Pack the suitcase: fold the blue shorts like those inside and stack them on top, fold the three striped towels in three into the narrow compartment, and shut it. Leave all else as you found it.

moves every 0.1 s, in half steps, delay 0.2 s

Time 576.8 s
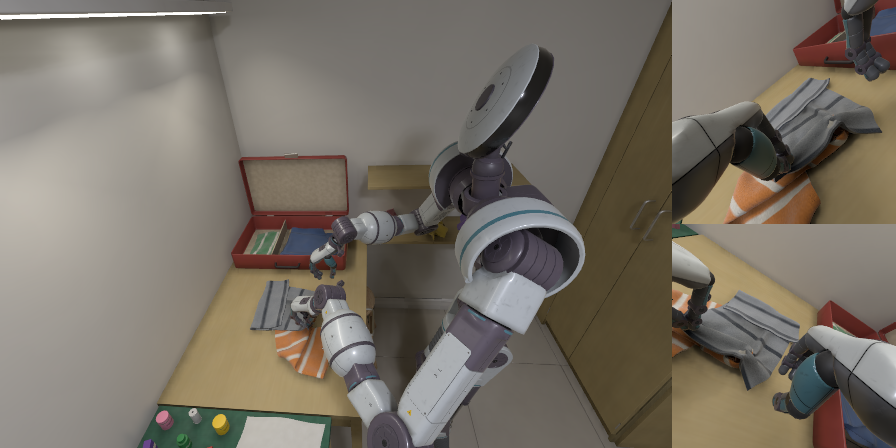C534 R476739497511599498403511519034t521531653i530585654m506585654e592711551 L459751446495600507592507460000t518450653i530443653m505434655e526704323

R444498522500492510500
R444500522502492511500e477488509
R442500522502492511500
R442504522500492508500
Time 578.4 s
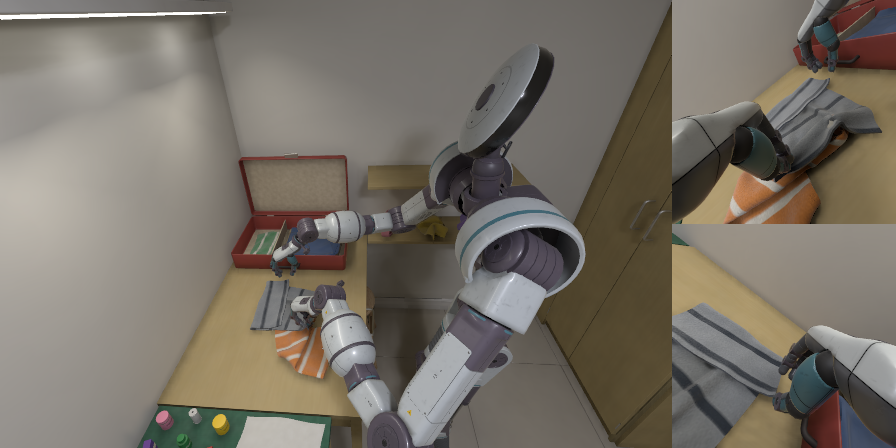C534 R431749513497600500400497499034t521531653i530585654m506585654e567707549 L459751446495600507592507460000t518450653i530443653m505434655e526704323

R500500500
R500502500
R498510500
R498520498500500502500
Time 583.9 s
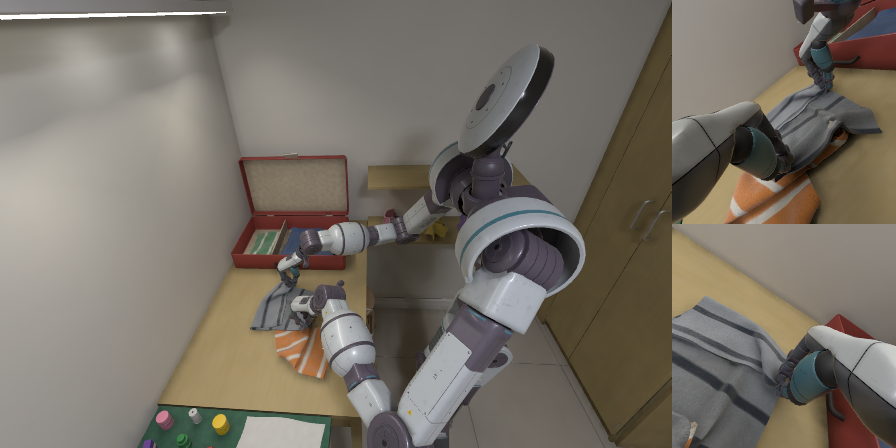C534 R438756504503600499402503517000t521548654i530565655m506561655e570714539 L459750446495600508592507460000t518450653i530443653m505434655e526704323

hold
hold
hold
R505500495501500506500t503526489i499485493m501493495
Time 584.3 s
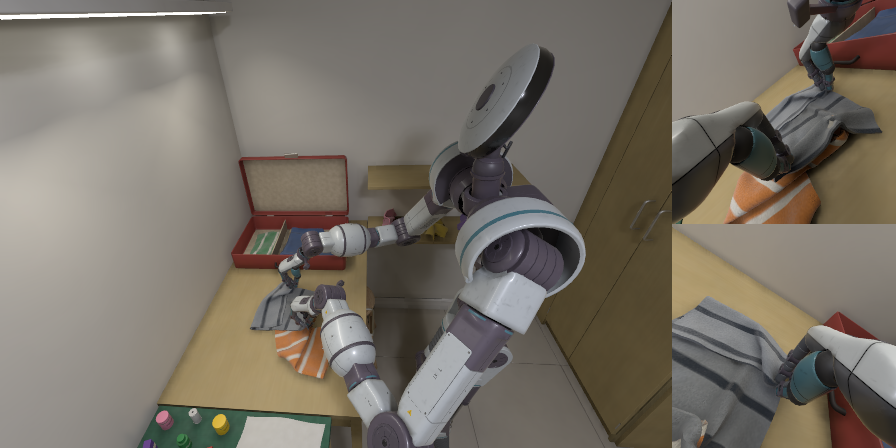C534 R439756502503600500402503520000t521548654i530565655m506561655e571715538 L459750446495600508592507460000t518450653i530443653m505434655e526704323

R508498492501500513500t502510495i500498497m500505498
R510498494501500506500t501491499i500515501m500514499
R507496497499500496500t500484500i500515501m500517500
R507498497498500491500t500481501i500517501m501516500
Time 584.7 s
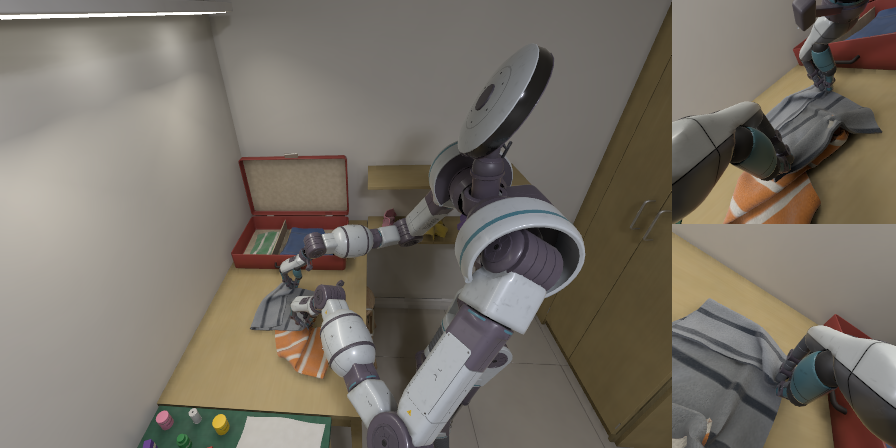C534 R440755501498600500402498520000t521548652i530569654m506567654e574717538 L459750446495600508592507460000t518450653i530443653m505434655e526704323

R509500498498500489500t500489501i500508500m500511501
R511498498498500489500t500497500
R511496498498500491500
R513496497498500491500i500499500e494492509
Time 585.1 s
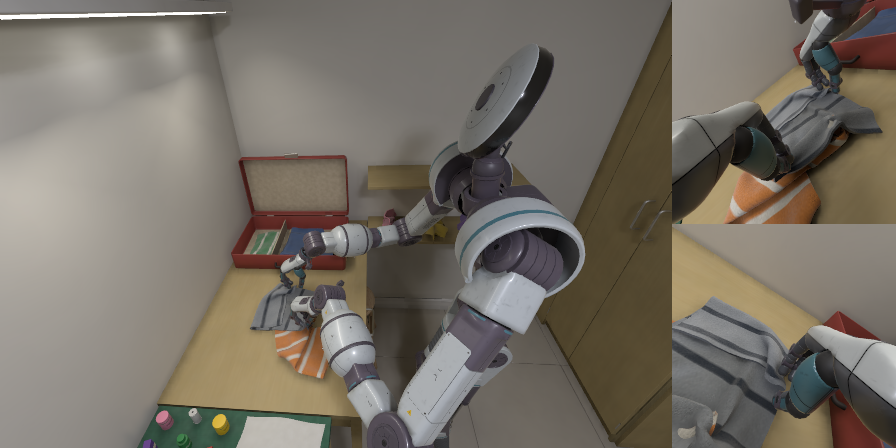C534 R443755501505600499402506520033t521531653i530584655m506584655e572716538 L459751446495600508592507460000t518450653i530443653m505434655e526704323

R515496497498500491500e495492511
R519488498e504496509
R524486495
R515488495
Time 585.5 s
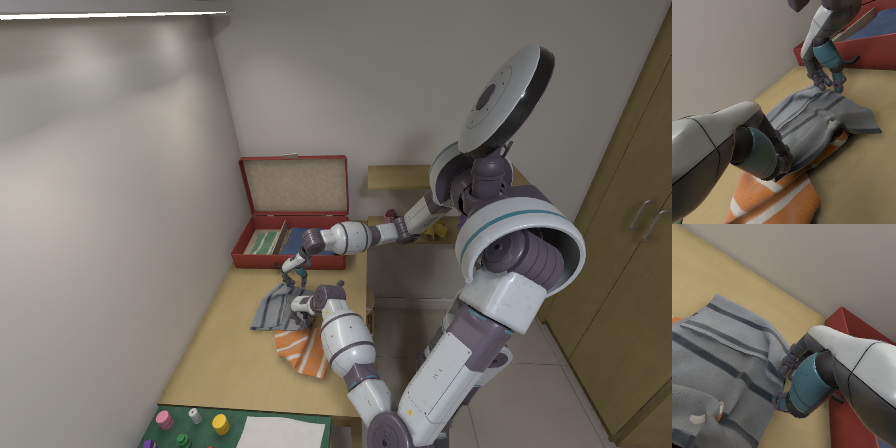C534 R446754500510599497403511520032t521532653i530584655m506584655e572715540 L459751446496600508592507460000t518450653i530443653m505434655e526704323

R506496499
R500500500500500498500
hold
hold
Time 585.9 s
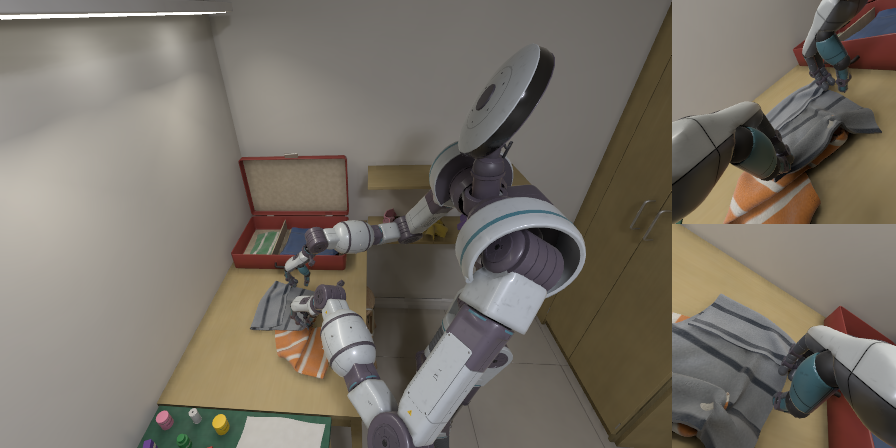C534 R448752500511599498403511520032t521532653i530583655m506584655e573715540 L459750446495600508592507460000t518450653i530443653m505434655e526704323

hold
hold
R497492503500500502500
R490482506502502502500
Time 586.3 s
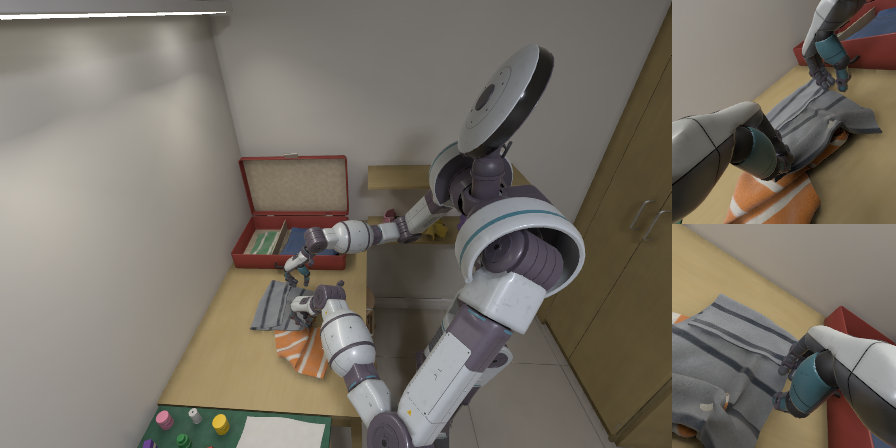C534 R448752499511599498403511520032t521532653i530583655m506584655e573715540 L459750446495600508592507460000t518450653i530443653m505434655e526704323

R483474511501504504500
R479470512501506504500
R473472512501508506500
R464478513503510507500
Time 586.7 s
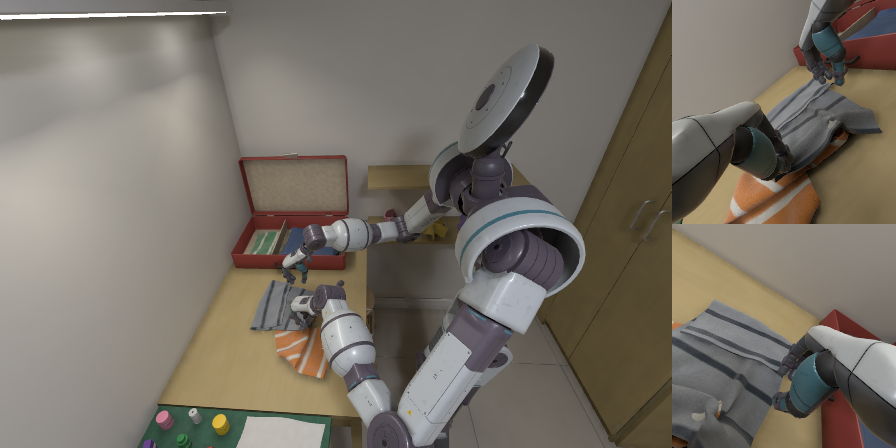C534 R445747502508600498403508523032t521532653i530583655m506584655e570714541 L459750446495600508592507460000t518450653i530443653m505434655e526704323

R456488513503512507500
R453496510503512505500
R453500510503512505500
R453500508501512504500
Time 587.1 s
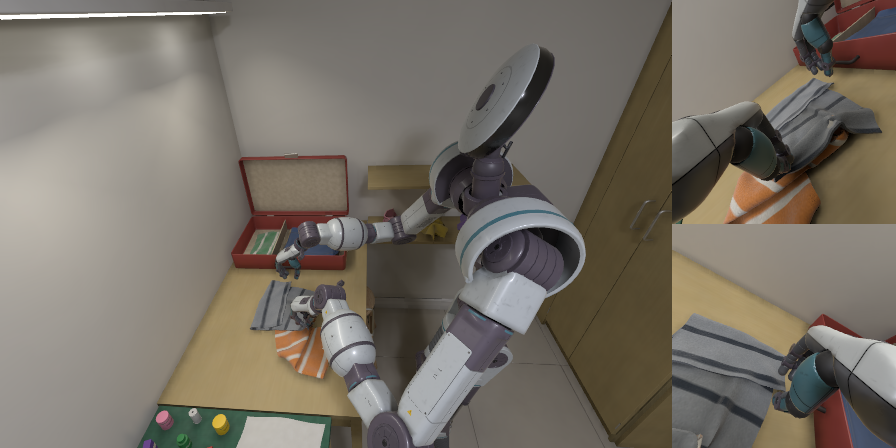C534 R436744504504600499405504531032t521532653i530583655m506584655e564714537 L459750446495600507592507460000t518450653i530443653m505434655e526704323

R457500507501510504500
R462500504503508505500
R470500504
R479498501502504502500
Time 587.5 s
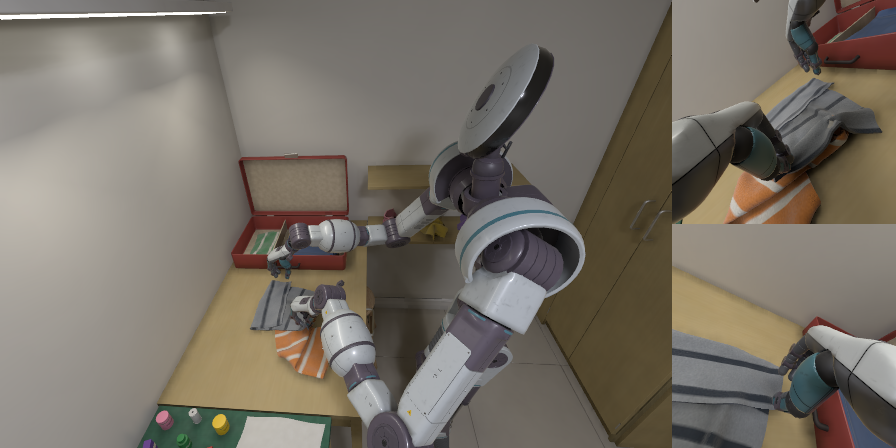C534 R426744506501600500408501538032t521532653i530583655m506584655e557714532 L459750446495600507592507460000t518450653i530443653m505434655e526704323

hold
R498500500
hold
hold
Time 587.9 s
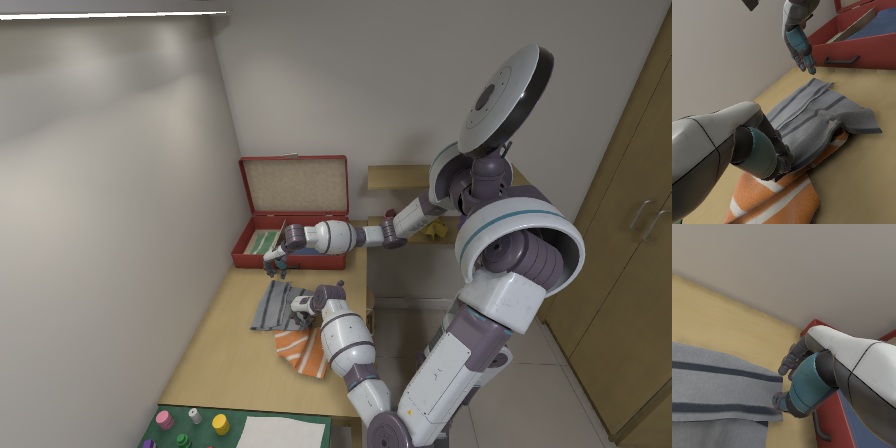C534 R423744506500600500408500540032t521532653i530583655m506584655e555714531 L459750446495600508592507460000t518450653i530443653m505434655e526704323

hold
R513498499t500497500i500503500m500503500
R526496495500498500500t500495500i500505500m500505500 L500500500502502500500
R541494491500496500500t500496500 L500500500502504498500
R550492487500494500500e540504521 L500500498502506498500
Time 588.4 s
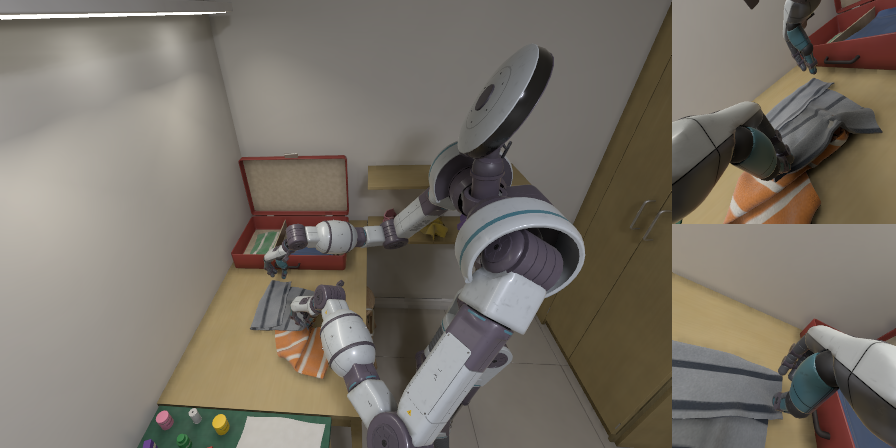C534 R426743506500600500408500539036t521530653i530586655m506587655e557714532 L459751446495600508591508460000t518450653i530443653m505434655e526704322

R556494486500494500500e544504524 L500500498504506499500
R561496485498494500500 L500500500505506497500
R564498481498494498500 L500502498503506497500
R562496481500494498500 L498498498504506499500
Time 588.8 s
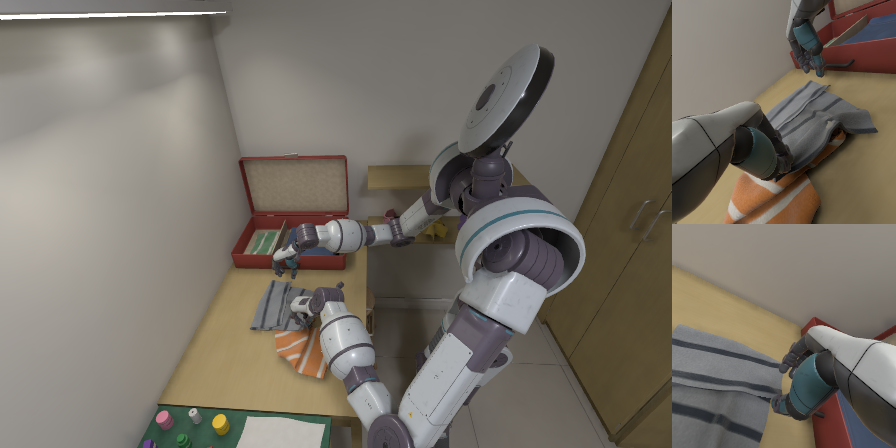C534 R436742503499600500407499536041t521528653i530588655m506589655e564715535 L459751446497599511590507457000t518450653i530443653m505434655e526703321

R560498479500494500500 L498500498504506499500
R563500477500494500500 L500500500505506497500
R563500477 L498500500505506497500
R561504477 L498500500505506497500
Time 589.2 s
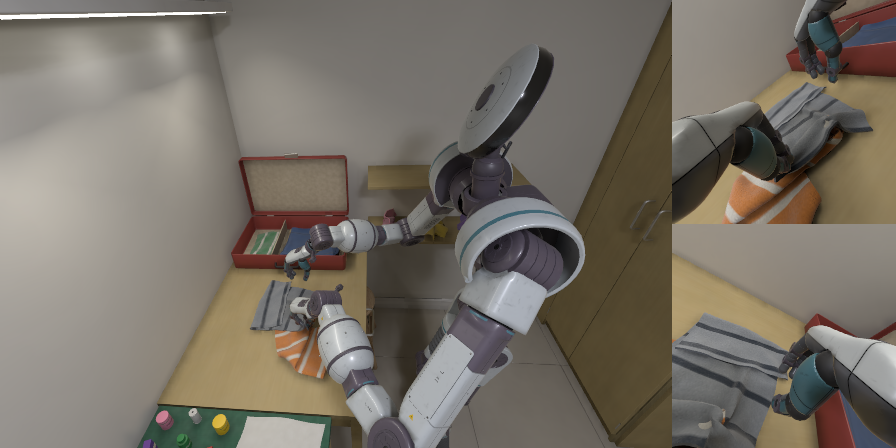C534 R452741498499600500405499531041t521528653i530588655m506589655e578717539 L459750446499599514588507452000t518450653i530443653m505434655e526702318

R559508474500502500500e542506503 L498500500502506498500
R558510472 L500500500502506498500
R556514470500502502500 L500500498502506498500e494488490
R554518469502504502500 L500500498505506497500e494486490
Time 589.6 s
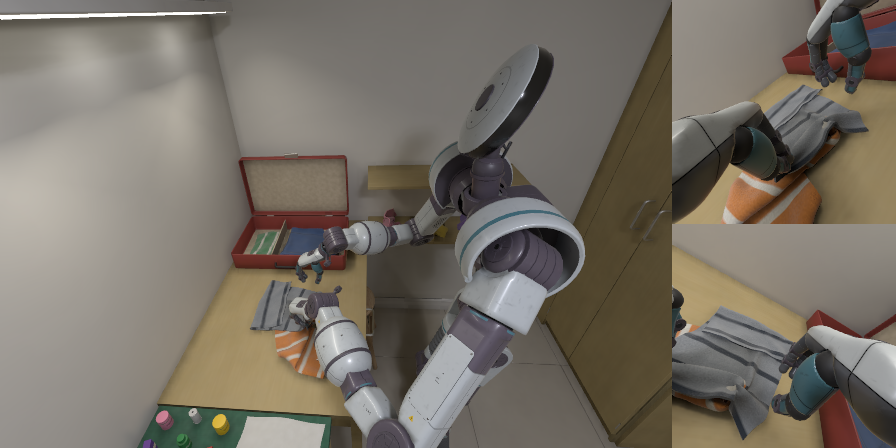C534 R465742492498600501405498531041t521528653i530588655m506589655e588718540 L459751446502599516585507448000t518450653i530443653m505434655e525700317

R547528474502504502500 L500500500505506497500
R537540480502504502500 L500502500505508497500
R521546488 L498500500505506497500
R505548495 L496498499504504499500
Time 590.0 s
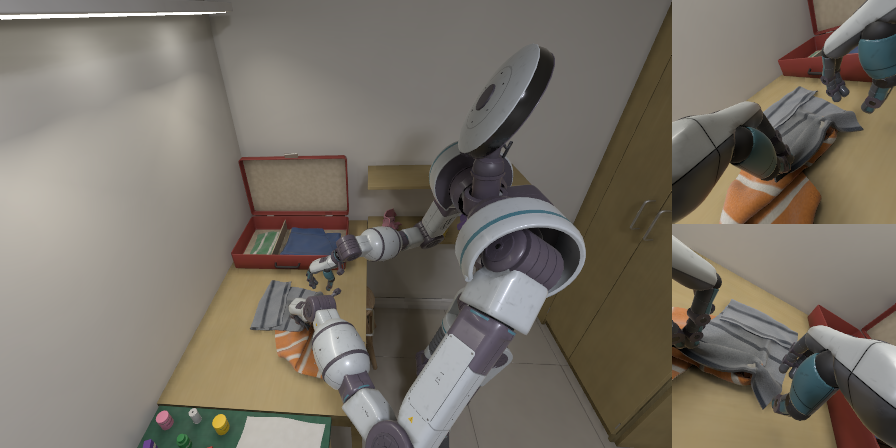C534 R474747487496600501406496534041t521528653i530588655m506589655e596720538 L459751446504598519583507445000t518450653i530443653m505434655e524698315

R500540500 L498500500502504498500
R500528502
R500522500
R500522500
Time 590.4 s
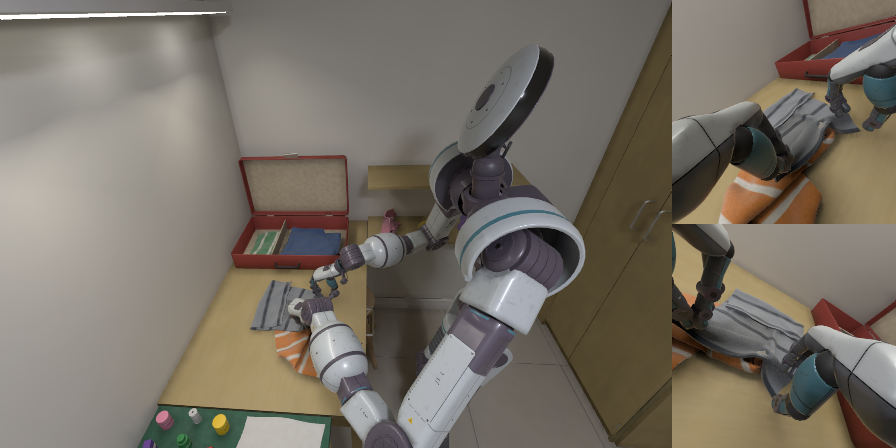C534 R476757486496600502406495534041t521528653i530588655m506589655e602722535 L458750446506598521581507442000t518450653i530443653m505434655e524697314

R500520500e502500502
R500514500
R500510500
R500504500
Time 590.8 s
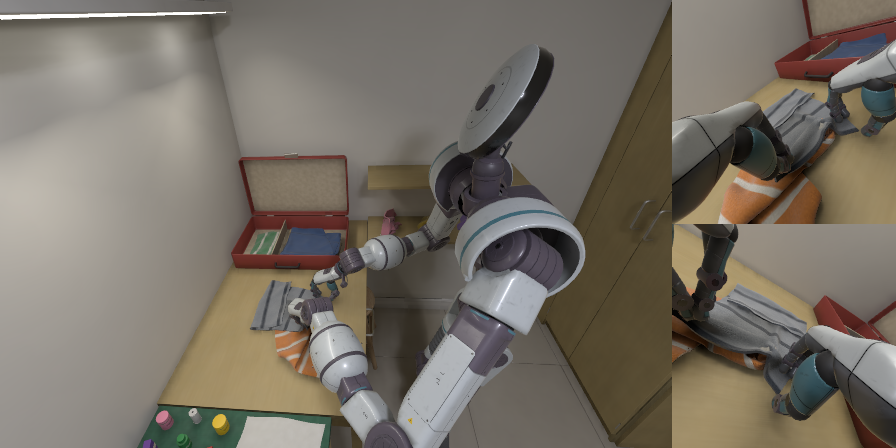C534 R476761486496600502406495534041t521528653i530588655m506589655e602722535 L459751446506598521581507442000t518450653i530443653m505434655e524697314

R500504500
hold
Ri500501499
Rm500500499
Rt500502500i500497499m500497499
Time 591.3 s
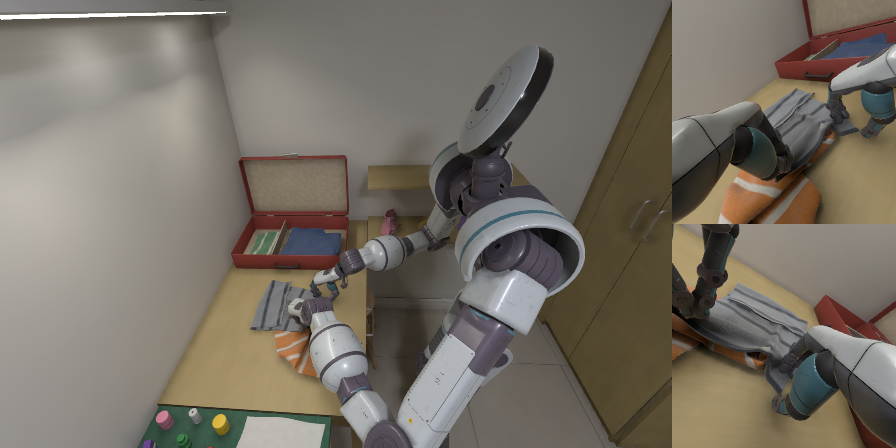C534 R476761486496600502406495534041t521528653i530589654m506589655e603722535 L459750446506598521581507442000t518450653i530443653m505434655e524697314

R497504497t500505500i500497500m500495500
R495504495502500502500
R495504497501500504500t501505500i500497501m500496500
R494506501t501505500i500497501m500495500
R493506503502500502500i500496500m500495500
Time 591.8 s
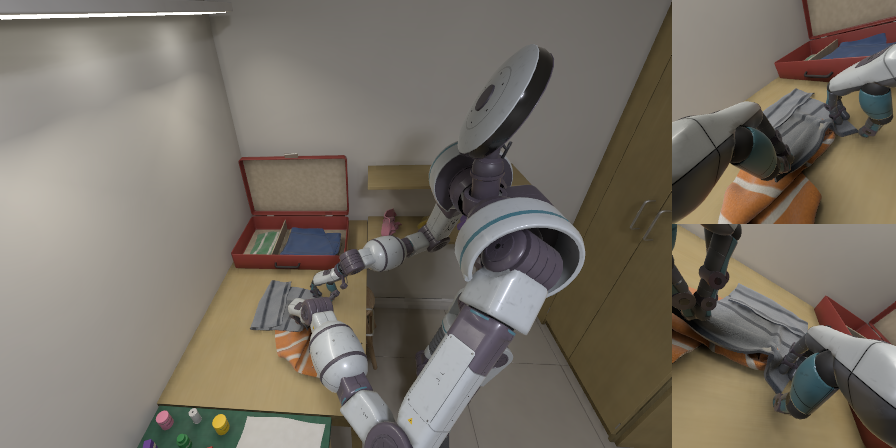C534 R475761485494600502406494534034t520530653i530585654m506584654e602722534 L459750446506598521581507442000t518450653i530443653m505434655e524697314

R493506503t501506500i500494500m500495500
R493506503501502504500t501506500i500494500m500495500
R493506503t501506500i500495500m500495500
R493506503501500504500t501507500i500494500m500495500
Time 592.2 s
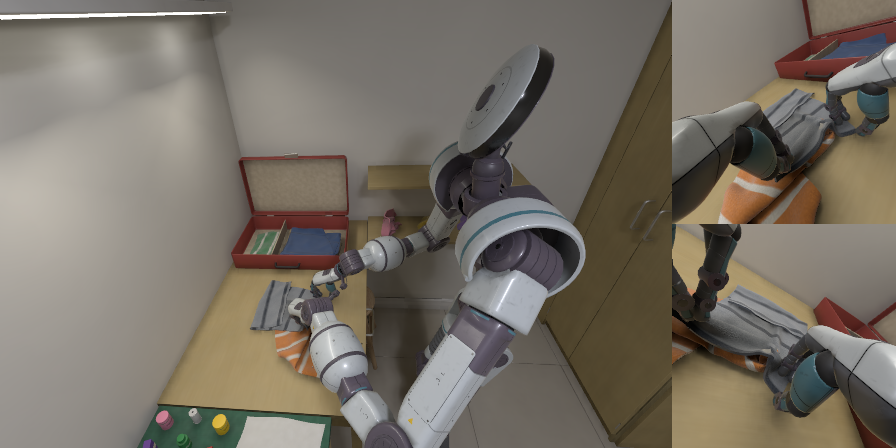C534 R474761486493600502406493535025t520533654i530579655m506578654e602723534 L459750446506598521581507442000t518450653i530443653m505434655e524697314

R491508504t501507500i500494500m500495500
R493508505502500502500t501507499i500495500m500495500 L498500500
R493508505t501508499i500494500m500495500
R493508505t500509499i500494500m500495500
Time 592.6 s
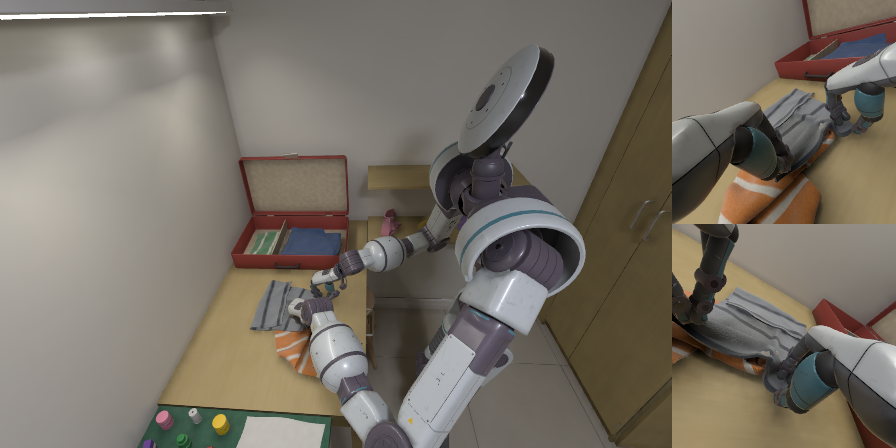C534 R473761486492600502407492535015t521537654i530572655m506572655e602723534 L459750446506598521581507442000t518450653i530443653m505434655e524697314

R493508503502500502500i500494500m500495500
R495508503t500506500i500493500m500495500
Rt500507500i500493499m500494500
R498508502t500508499m500494499
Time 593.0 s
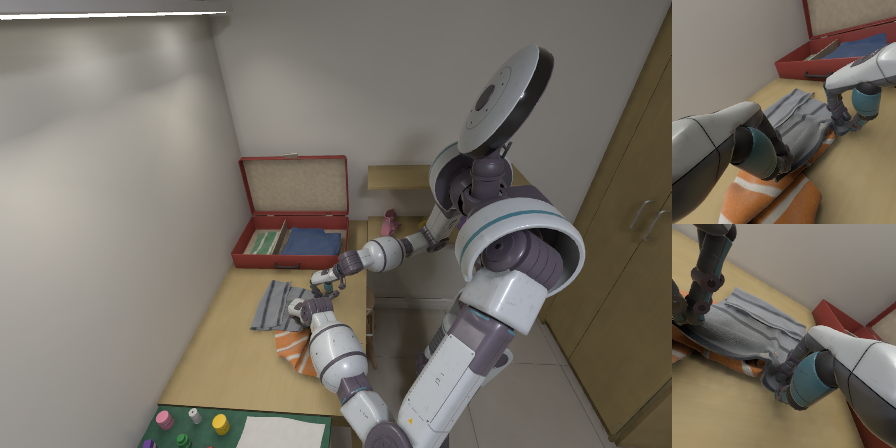C534 R472761486491600503407491534005t521542654i530567655m506567655e602723534 L459750446506598521581507442000t518450653i530443653m505434655e524697314

Rt500510499m500495499
Rt501509498i500496499m500497499
Rt502519494i499490496m501494497
Rt503529489i499484493m501490495
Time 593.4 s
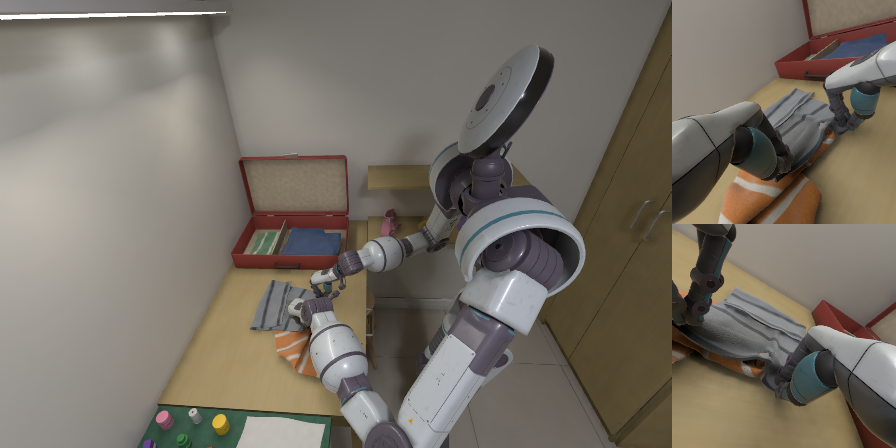C534 R472761487491600503407491534000t521546655i530561655m505563655e601723534 L459750446506598521581507442000t518450653i530443653m505434655e524697314

Rt503531487i499484492m501489494
Rm501490495
hold
hold
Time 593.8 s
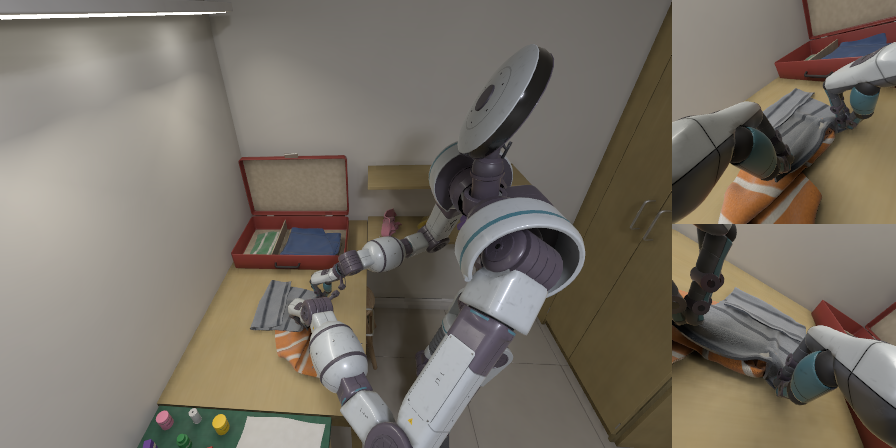C534 R472761487491600503407490534000t520548654i530559654m505561654e601723534 L459750446506598521581507442000t518450653i530443653m505434655e524697314

hold
R500502502
R499496504498498498500 L498498502498498500500
R498486508497498495500 L495494503498496502500
R498478510497496493500 L495492503496494501500
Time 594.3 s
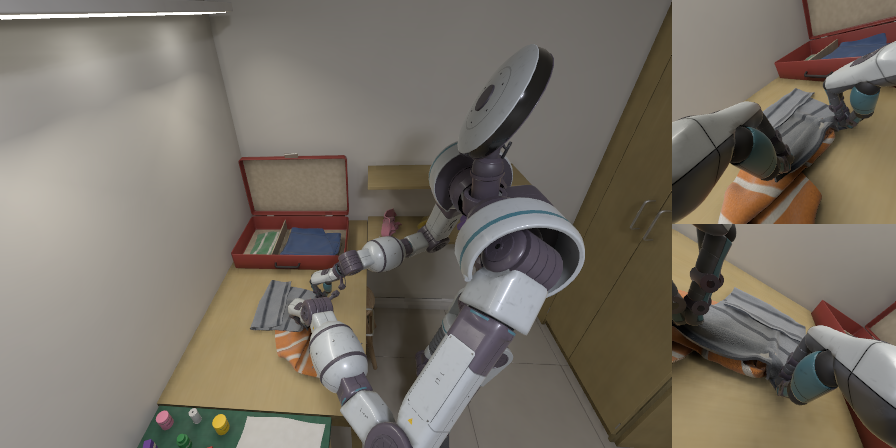C534 R472761487492600503406491534000t520549653i528560654m505561654e601722534 L459750446506598520582507443000t518450653i530443653m505434655e523697314

R498474510498496491500i500482492 L496492501496492501500
R495474511498496491500 L495492503496492501500
R493472513497494493500 L495492503494492501500
R491472512497492493500 L493490503493492503500
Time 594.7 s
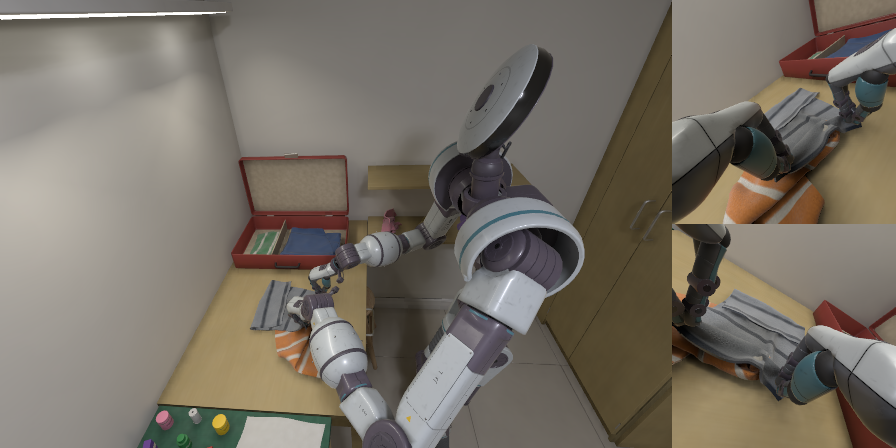C534 R472756489496600501405496532000t520549653i529560654m505561654e599721537 L457749446504598518584506446000t518450653i530443653m505434655e523698316

R491474512499490496500e479480528 L493490505493490503500
R491474514500488498500 L495492505493490503500
R489476514498488500500 L495490505493490503500
R487480513498488500500 L495490503494490501500
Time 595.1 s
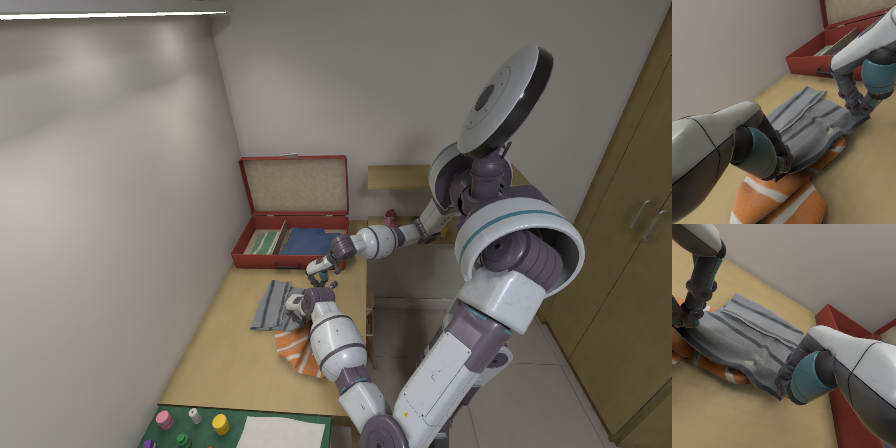C534 R469749492499600501403499524000t520550653i530560654m505561654e593716544 L456746447501599513588505453000t518450653i530443653m505434655e522699320

R483482513500488500500 L493490503494492501500
R483484513500490500500 L493492503494492501500
R488490510500492500500 L496494501496494501500
R492494506500494500500 L498496502498496502500
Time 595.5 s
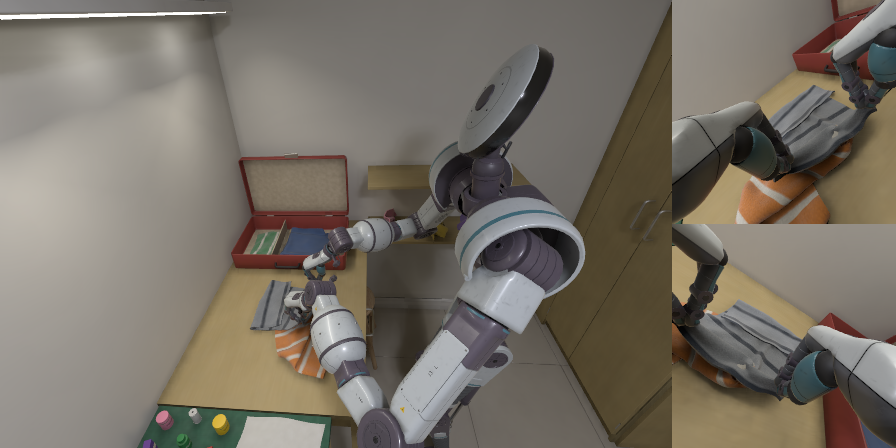C534 R466745495500600500401500516000t520550653i530560654m505561654e590713548 L454744447500600509591504459000t518450653i530443653m505434655e520700324

L500498500498498502500
R498500500
hold
hold
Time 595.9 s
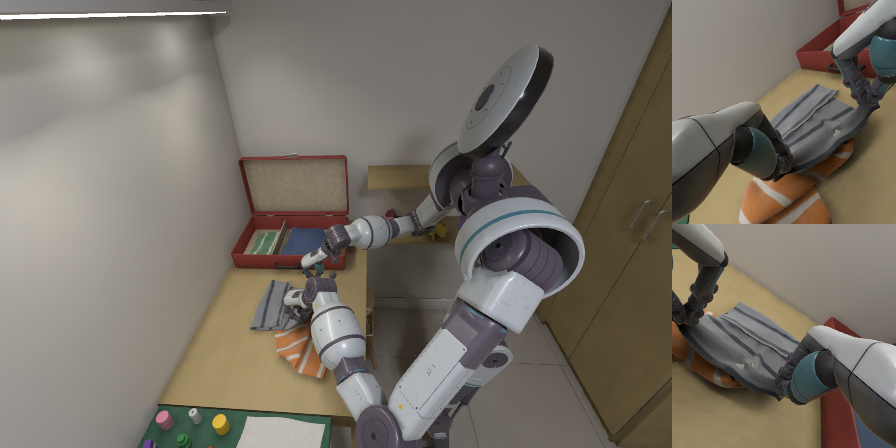C534 R465744495500600500401500513000t520550653i530560654m505561654e589712549 L454743448499600508592504460000t518450653i530443653m505434655e520700325

hold
R495496505500498500500 L496498501
R490490508 L489494504498498500500
R483486511500496500500 L482490506496498501500
R479486512498494500500 L478490507494498501500
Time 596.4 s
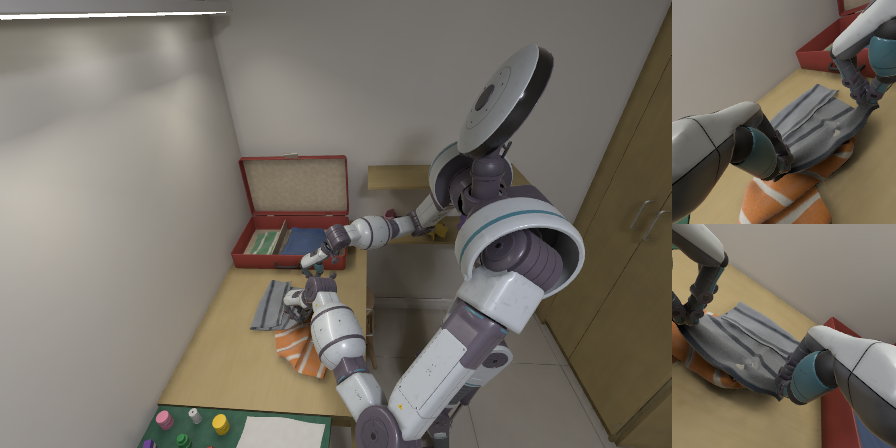C534 R464744496500600500401500512000t520550653i530560654m505561654e589712550 L454743448499600508592504460000t518450653i530443653m505434655e519700325

R472482514500494500500 L475490509494498501500e477488519
R470482516500494500500 L472490508494496501500e477488521
R468488513500494500500 L468492507494496501500e479490522
R466492513500494500500 L469498509e481494522
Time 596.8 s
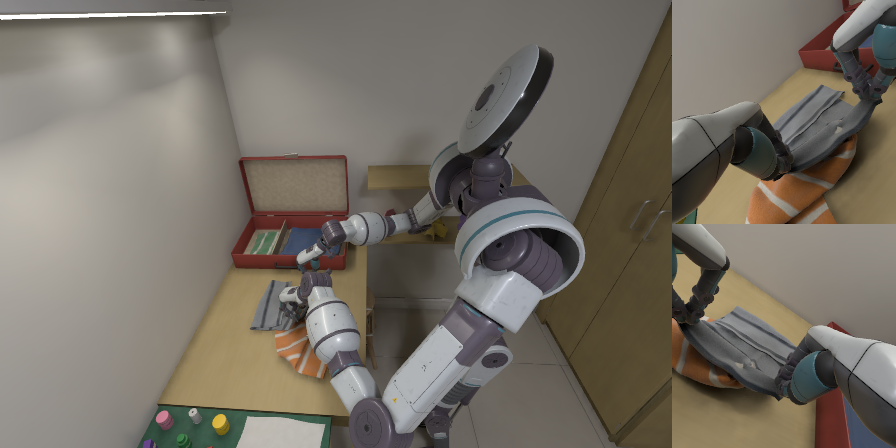C534 R459740498499600500400499508000t520550653i530560654m505561654e583709552 L448741449498600503592503462000t518450653i530443653m505434655e514698330

R465496511500494500500 L469498509498498500500e483494521
R463498510500496500500 L466500507498498500500e485492519
R461500508500496500500 L466500507498498500500e486492517
R461502508 L468504505
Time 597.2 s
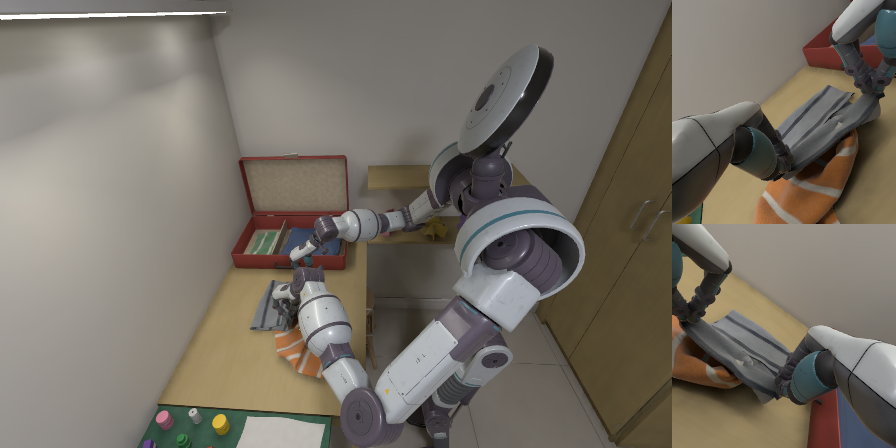C534 R453739501500600500400500504000t520550653i530560654m505561654e579707552 L442740451499600501593502464000t518450653i530443653m505434655e511697334

R463504508500498500500 L470504506500498500500
R463504508500498502500 L468502505
R463506508500498502500 L470506506
R465512509 L472512506
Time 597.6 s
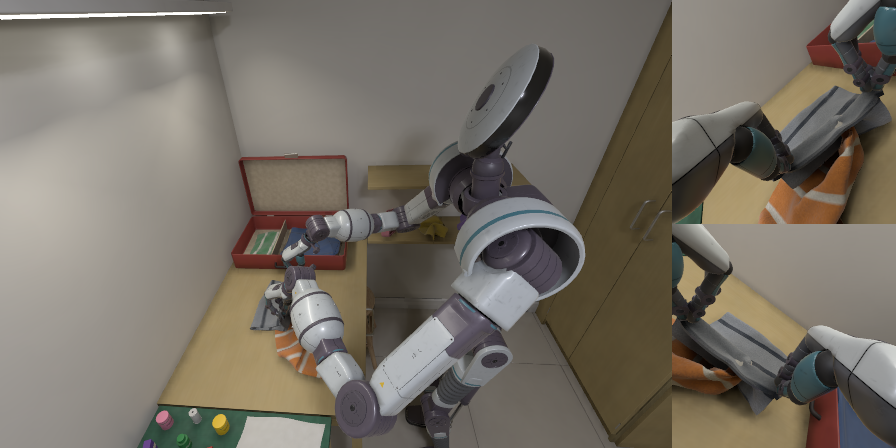C534 R444739503500600500400500502000t520550653i530560654m505561654e572707551 L435741452499600500594501465000t518450653i530443653m505434655e508696338

R465514509 L472514506500500500500
R468518507 L470516504
R470522506 L474520505
R472524506 L476520505502500502500
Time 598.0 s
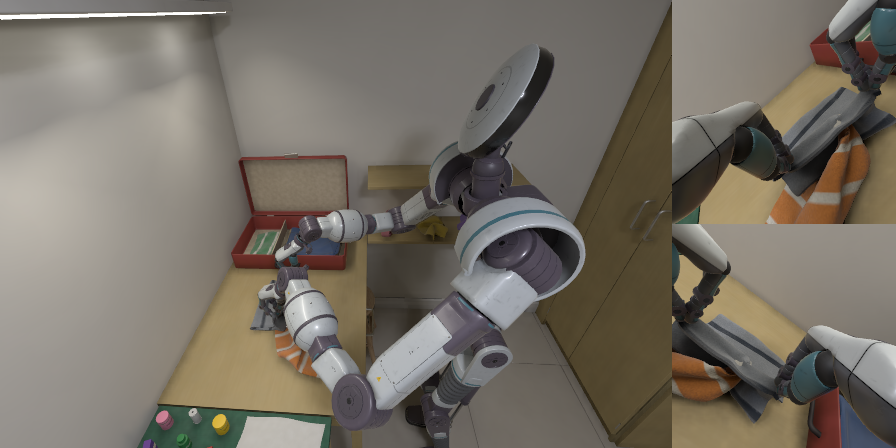C534 R435742504500600500400500501000t520550653i530560654m505561654e566707548 L428743454500600500594500465000t518450653i530443653m505434655e506695342

R474526505501500504500 L479522503503500507500
R477528503500500508500 L481524502502500509500
R483528502500500510500 L487526503503500507500e504506501
R487524501500500508500 L489522504503500507500
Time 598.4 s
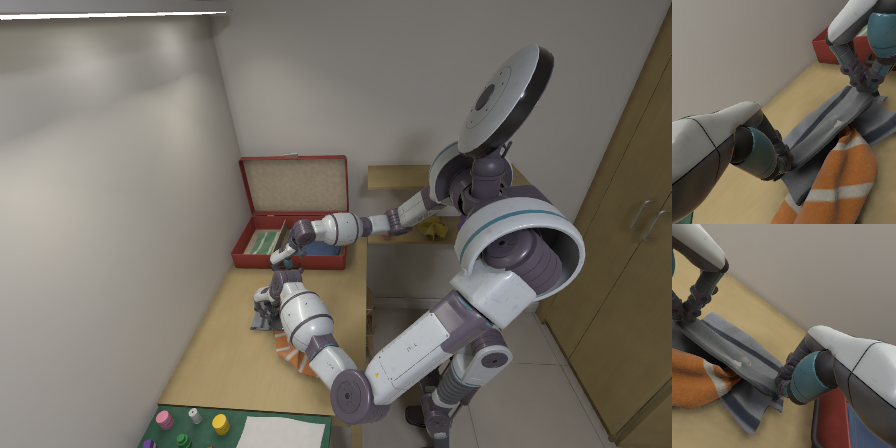C534 R429747505498600500400498501000t520550653i530560654m505561654e563708545 L422748454497600501594503465000t518450653i530443653m505434655e507696344

R492520500501500506500 L493516503
R494514501 L496512501501500504500
hold
R500502500500500502500
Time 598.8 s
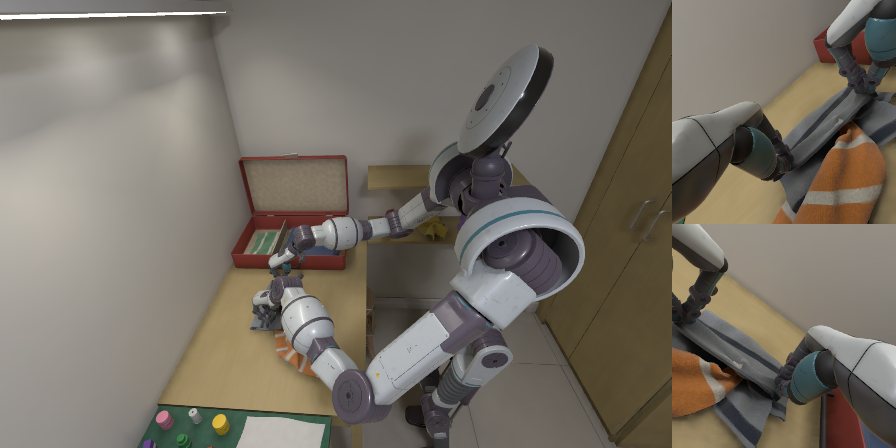C534 R426752506494600500400494501000t520550653i530560654m505561654e564709544 L420752455494600502593506465000t518450653i530443653m505434655e507697345

Rm501494497
hold
Rt502501500i500501500m500505502
Ri500503500m500506501
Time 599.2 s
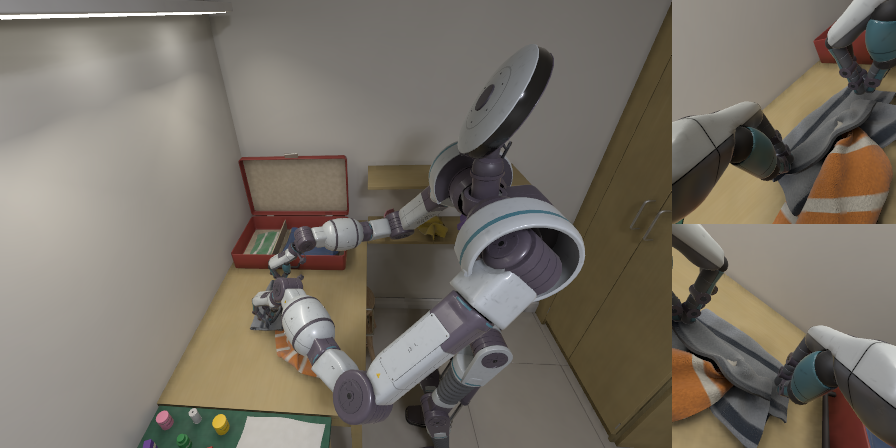C534 R426753506492600500400492501000t520551653i530560654m506558653e565710543 L420753455492600502593508465000t518450653i530443653m505434655e507697345

Rt502503500i500502500m500505501
Rt502513496i499494497m500499499
Rt503515495i499491497
Rt502506498i499496499m500499500
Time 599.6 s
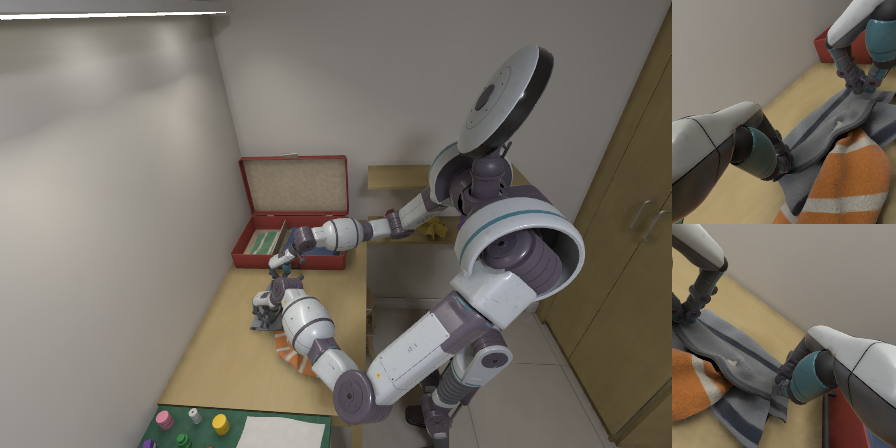C534 R426753506492600500400492501000t520550654i530564655m506564654e565710543 L420753455492600502593508465000t518450653i530443653m505434655e507697345

Rt501501499i500499499m500501500
Rt501499499i500500499
Rt501501499
Rt501503499i500499500
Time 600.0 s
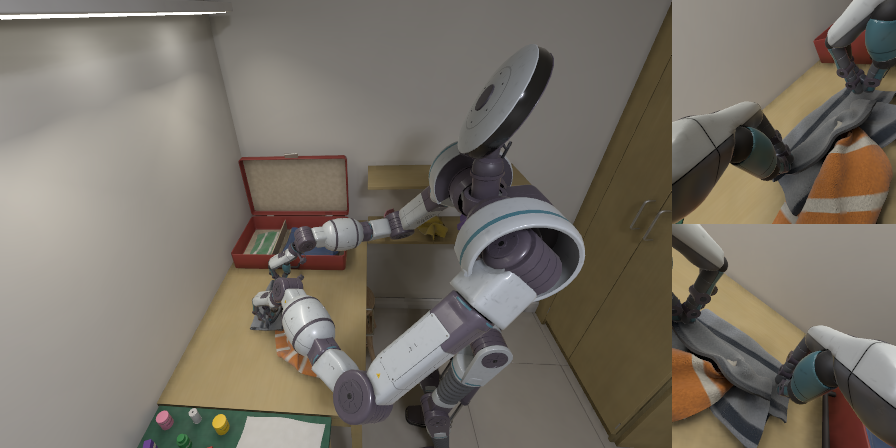C534 R426753506492600500400492501000t520550653i530564654m506563654e565710543 L420753455492600502593508465000t518450653i530443653m505434655e507697345

R502494498500500502500t501498500i500503501m500504501
R507486495501500506500t501489501i500513502m500508501
R514478493500498510500t501482501i500516500m500512499
R519476490501498515500t501484500i500516499m500512499
